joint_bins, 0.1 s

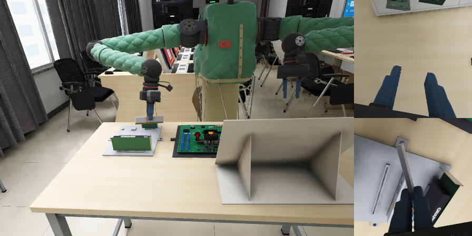R joints 45 82 -55 131 -116 81 -69, 583 -461 924, 25 -11 -96, 86 48 17, 5. L joints 91 51 -94 135 -115 80 -117, 619 133 1006, 39 -8 -92, -38 -92 -8, 34. Torso joints 675. Base. Camera 1452 -335 1325, -90 -1 -43, 2 100 -5

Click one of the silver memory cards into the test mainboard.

139 124 119 129 127 129 117 0 128 128 128 128 129 128 128 80 127 128 128 128
